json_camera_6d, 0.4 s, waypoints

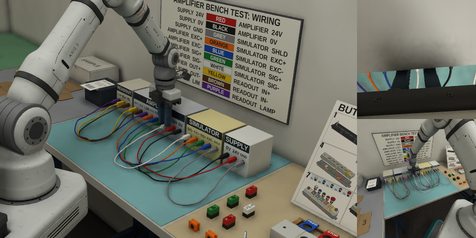R -47 6 1579, -3 91 41, 67 32 -68, 20. Base. Camera 700, 4 -92 -40
{"arm": {"position": [-0.047, 0.006, 1.579], "rotation": [0.746, -0.252, 0.616, 0.665, 0.319, -0.675], "gripper": 0.020}, "base": [0.000, 0.000, 0.000]}

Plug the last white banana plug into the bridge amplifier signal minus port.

{"arm": {"position": [-0.085, -0.025, 1.521], "rotation": [0.743, -0.253, 0.620, 0.669, 0.318, -0.672], "gripper": 0.044}, "base": [-0.001, 0.000, -0.001]}
